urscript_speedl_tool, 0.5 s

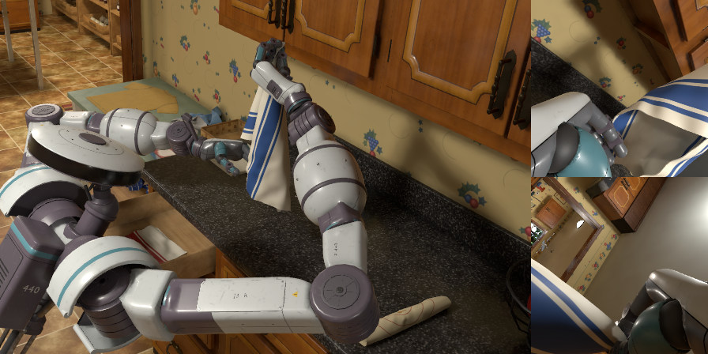R 53 454 1505, 13 -39 91, -93 -38 -3, 0, tips 20 48 154, 30 62 155, 6 59 153. L -15 824 1567, 38 14 -91, -92 0 -39, 28, tips 22 -34 153, 30 -82 155, 6 -82 154. Base. Camera 1957, 3 47 88, 100 -6 0

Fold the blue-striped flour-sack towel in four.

speedl(in_tool([0.000, 0.000, 0.000, 0.00, 0.00, 0.00]), a=5) # right
rq_move(255) # right
set_thumb([0.000, 0.000, 0.000]) # right
set_index([0.000, 0.000, 0.000]) # right
set_middle([0.000, 0.000, 0.000]) # right
speedl(in_tool([0.000, 0.000, 0.000, 0.00, 0.00, 0.00]), a=5) # left
rq_move(195) # left
set_thumb([0.000, 0.000, 0.000]) # left
set_index([0.000, 0.000, 0.000]) # left
set_middle([0.000, 0.000, 0.000]) # left
set_base([0.000, 0.000, 0.000])
